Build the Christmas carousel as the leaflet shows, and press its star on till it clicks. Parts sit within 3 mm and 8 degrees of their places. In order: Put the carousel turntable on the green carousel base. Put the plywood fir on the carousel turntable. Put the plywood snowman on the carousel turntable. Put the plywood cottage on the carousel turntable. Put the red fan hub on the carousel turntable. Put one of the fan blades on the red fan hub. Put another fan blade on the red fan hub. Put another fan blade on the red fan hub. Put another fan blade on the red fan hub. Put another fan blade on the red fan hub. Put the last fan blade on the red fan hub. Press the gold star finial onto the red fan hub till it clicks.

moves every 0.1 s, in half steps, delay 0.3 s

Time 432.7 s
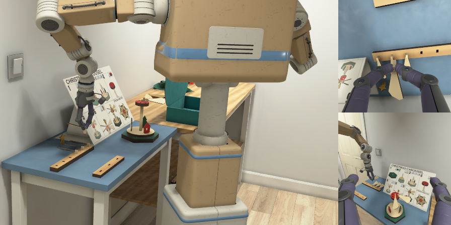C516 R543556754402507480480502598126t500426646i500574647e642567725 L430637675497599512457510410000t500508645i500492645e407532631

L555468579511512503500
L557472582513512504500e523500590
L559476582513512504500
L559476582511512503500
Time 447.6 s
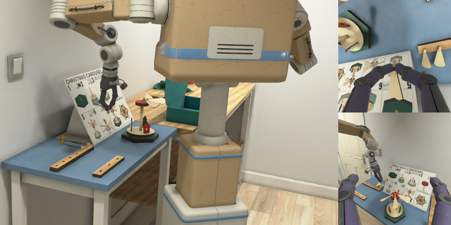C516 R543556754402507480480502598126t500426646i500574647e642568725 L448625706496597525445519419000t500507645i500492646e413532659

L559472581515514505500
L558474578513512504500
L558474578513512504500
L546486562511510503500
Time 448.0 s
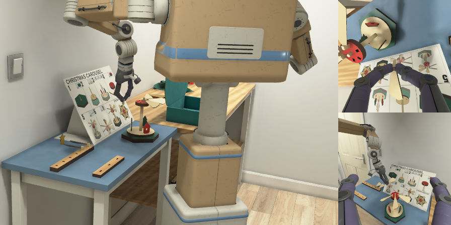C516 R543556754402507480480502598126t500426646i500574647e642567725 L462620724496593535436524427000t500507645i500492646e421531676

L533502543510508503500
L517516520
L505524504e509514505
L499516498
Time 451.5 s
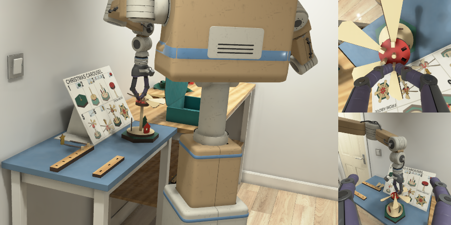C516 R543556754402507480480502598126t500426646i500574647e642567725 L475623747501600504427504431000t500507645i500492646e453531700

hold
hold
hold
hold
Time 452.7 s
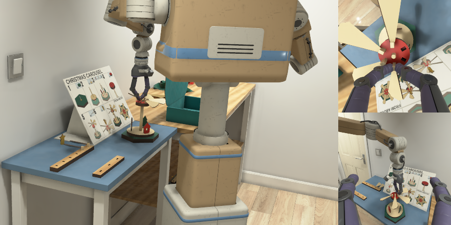C516 R543556754402507480480502598126t500426646i500574647e642567725 L476623747501600504420503440000t500507645i500492646e453531700

L505498497500538500500
L507498498500540500500
L507498498500540500500e517488507
L505496497500538500500
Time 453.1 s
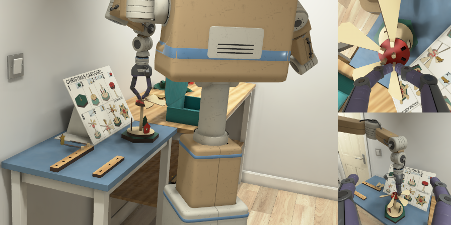C516 R543556754402507480480502598126t500426646i500574647e642567725 L477623748502600504406503466000t500507645i500492646e454529701

L506496495500538500500
L505496497500538500500
L505498497500538500500
L506498495500536500500
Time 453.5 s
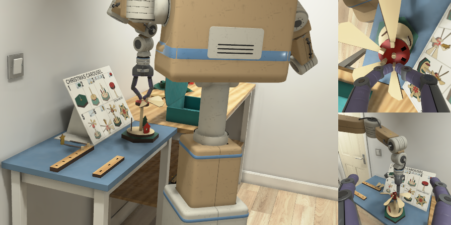C516 R543556754402507480480502598126t500426646i500574647e642568725 L478623748503600503400503495000t500507645i500492646e457527702

L504498495500522500500
hold
hold
hold
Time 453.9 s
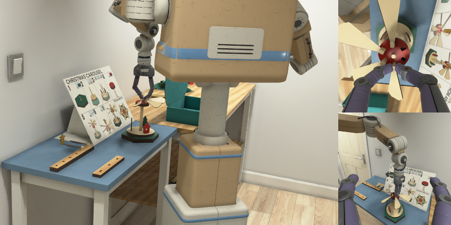C516 R543556754402507480480502598126t500426646i500574647e642568725 L480623748504600502403503523000t500507645i500492646e459526702

hold
hold
hold
hold
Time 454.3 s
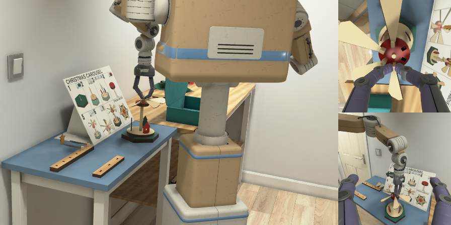C516 R543556754402507480480502598126t500426646i500574647e642568725 L480623748504600502403503526000t500507645i500492646e459526702

hold
hold
hold
hold
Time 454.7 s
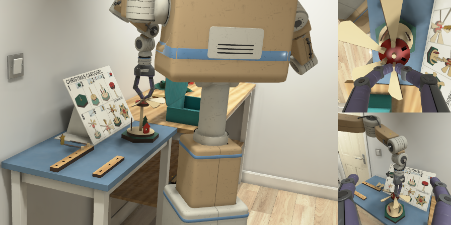C516 R543556754402507480480502598126t500426646i500574647e642568725 L480623748504600502403503526000t500507645i500492646e459526702

hold
hold
hold
hold
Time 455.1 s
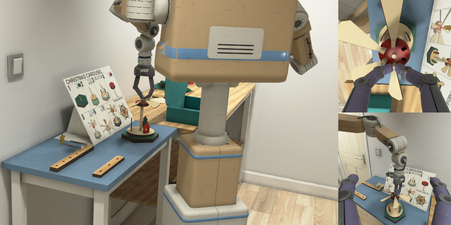C516 R543556754402507480480502598126t500426646i500574647e642568725 L480623748504600502403503526000t500507645i500492646e459526702

hold
Lt500483491i500526485
Lt500495498i500508497
Lt500501500i500499500
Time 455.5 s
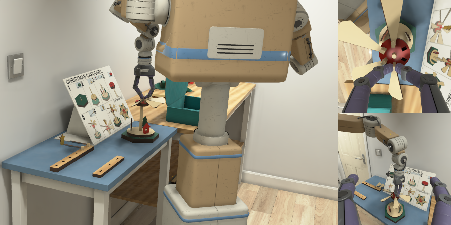C516 R543556754402507480480502598126t500426646i500574647e642568725 L480623748504600502403503526000t500507645i500492646e459526702

Lt500503500i500497500
Lt500503500i500497500
hold
hold
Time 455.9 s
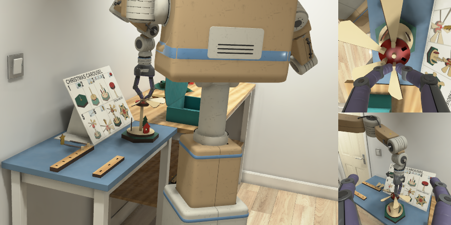C516 R543556754402507480480502598126t500426646i500574647e642568725 L480623748504600502403503526002t500509646i500490646e459526702

Lt500502500i500499500
L499492496
L497474495i500499500
L495458490501498498500t500501500
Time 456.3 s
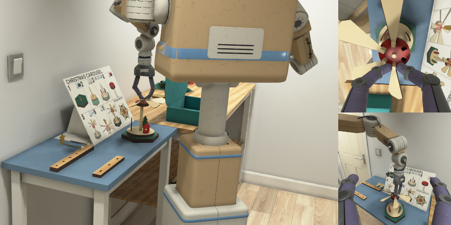C516 R543556754402507480480502598126t500426646i500574647e642568725 L480623748504600502403503526008t500512646i500488646e459526702

L481460471500488500500i500499500
L464472454500476500500
L453486440498468499500t500501500
L451496435498464499500
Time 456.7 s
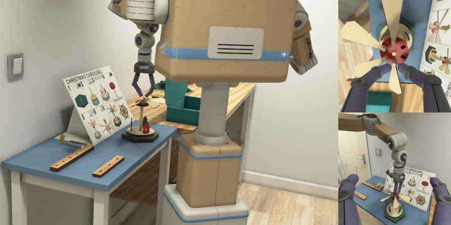C516 R543556754402507480480502598126t500426646i500574647e642568725 L480619748504600502403504525010t500514646i500487646e456523702

L451506435498464499500
L453514436498464499500e444506462
L456524439498464501500
L456530439498464501500
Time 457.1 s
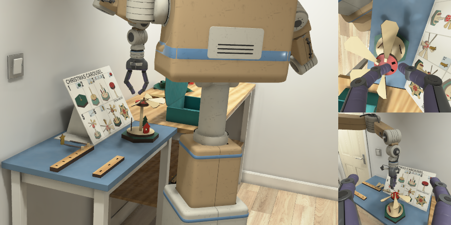C516 R543556754402507480480502598126t500426646i500574647e642568725 L471616737503600503400503504012t500515646i500486646e442520695

L457534441498466499500
L457536443498464499500
L457538443500464500500
L457538443500464500500
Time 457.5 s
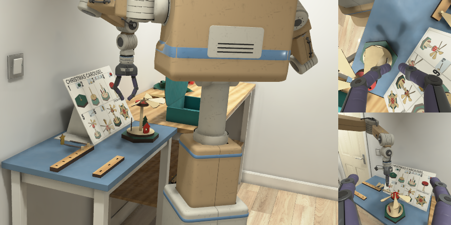C516 R543556754402507480480502598126t500426646i500574647e642567724 L461621724502600502403503477012t500515646i500486646e430523686

L459538444498464501500
L459538444498464501500
L459536444500466500500
L457538441500464500500
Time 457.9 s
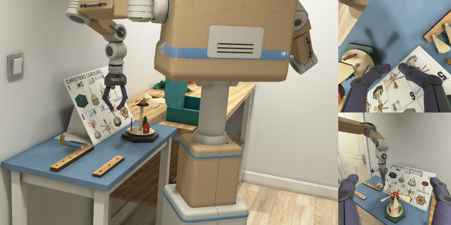C516 R543556754402507480480502598126t500426646i500574647e642567725 L451629712502600502412503452012t500515646i500486646e421529676

L457538443499464502500
L459538444498464501500
L460536446500466500500e485510460
L459536444500466500500e487510461
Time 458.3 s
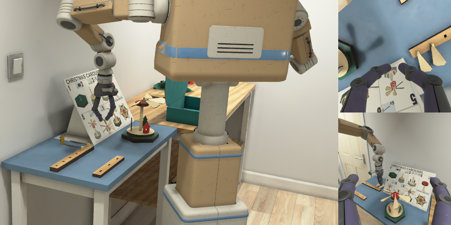C516 R543556754402507480480502598126t500426646i500574647e642567725 L442638700501600502429502430012t500515646i500486646e416534665

L459536444500464500500
L463536449500468500500
L472540460500476500500
L481544473499484502500
